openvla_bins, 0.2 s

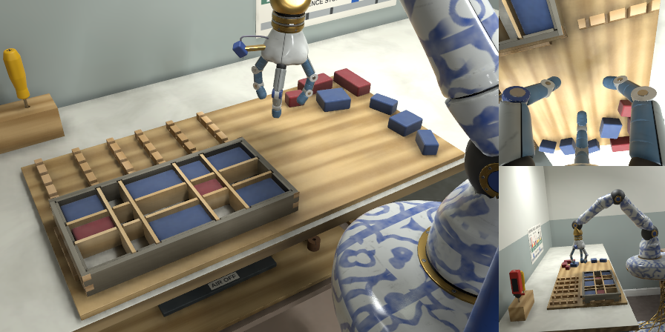R 61 -130 1041, -5 82 58, 19 -56 81, 73, tips 0 -44 146, 39 22 147, -38 22 146. Base. Camera 1427, 0 -80 -60

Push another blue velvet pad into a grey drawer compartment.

159 110 153 129 134 128 131 128 128 128 128 128 128 128 128 128 128 128 128
